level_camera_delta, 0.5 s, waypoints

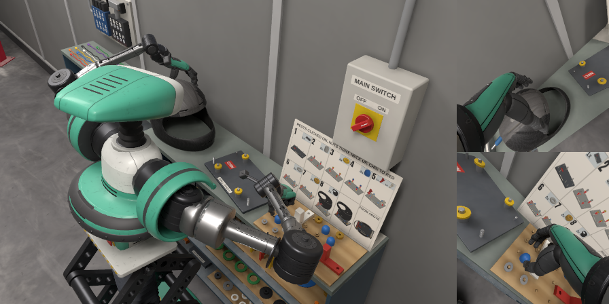R 167 1023 975, 0 100 0, 62 0 78, 39, tips 15 20 124, 24 73 125, 6 73 125, -9 40 66, -21 39 60. L -185 784 1400, -1 100 0, -86 -1 -51, 96, tips 15 12 123, 21 -106 124, 4 -106 125, -13 -107 122, -28 -104 102. Base. Camera 1095, 0 62 78, 100 0 0

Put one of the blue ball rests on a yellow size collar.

R511507491499505500497t500502500i500499499m501499500r500501499l500500500 L500500500 B500500500
